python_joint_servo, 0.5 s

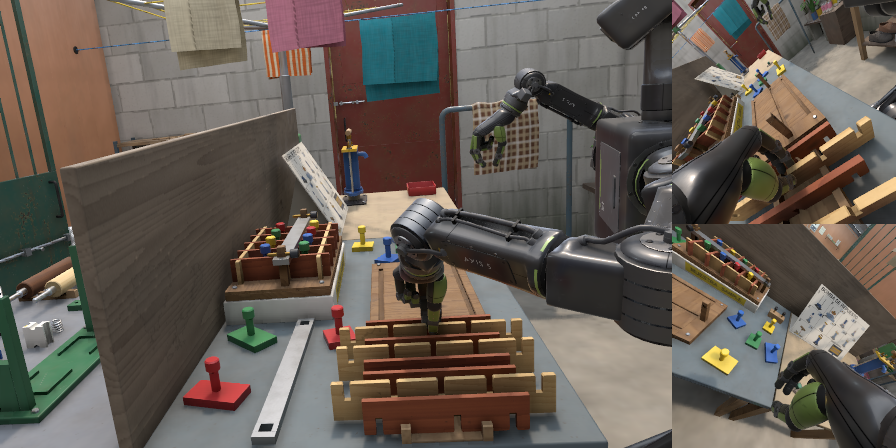R joints 98 109 -62 122 -82 85 -164, 301 -451 214, 0 0 -100, 100 0 0, 15, tips 15 32 124, 24 62 126, 6 62 126, -10 40 66, -22 39 60. L joints 74 73 -73 112 116 -63 -48, 397 232 62, 1 -7 -100, -18 98 -8, 6, tips 15 -35 125, 24 -56 126, 6 -56 126, -10 -40 66, -21 -39 59. Torso joints 280. Base. Camera 304 1047 436, 27 -93 -24, -96 -26 -9
right.servo_j([1.703, 1.898, -1.086, 2.137, -1.438, 1.482, -2.868])
right.gripper.move(0.015)
right.move_thumb(0.015, 0.032, 0.124)
right.move_index(0.024, 0.062, 0.126)
right.move_middle(0.006, 0.062, 0.126)
right.move_ring(-0.010, 0.040, 0.066)
right.move_little(-0.022, 0.039, 0.060)
left.servo_j([1.289, 1.275, -1.270, 1.953, 2.019, -1.104, -0.834])
left.gripper.move(0.006)
left.move_thumb(0.015, -0.035, 0.125)
left.move_index(0.024, -0.056, 0.126)
left.move_middle(0.006, -0.056, 0.126)
left.move_ring(-0.010, -0.040, 0.066)
left.move_little(-0.021, -0.039, 0.059)
torso.move(0.280)
base.move(0.000, 0.000, 0.000)

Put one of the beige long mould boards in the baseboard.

right.move_ring(-0.010, 0.041, 0.066)
right.move_little(-0.021, 0.039, 0.060)
left.gripper.move(0.000)
left.move_thumb(0.017, -0.053, 0.119)
left.move_index(0.023, -0.051, 0.122)
left.move_middle(0.005, -0.047, 0.122)
left.move_ring(-0.010, -0.040, 0.061)
left.move_little(-0.020, -0.039, 0.056)
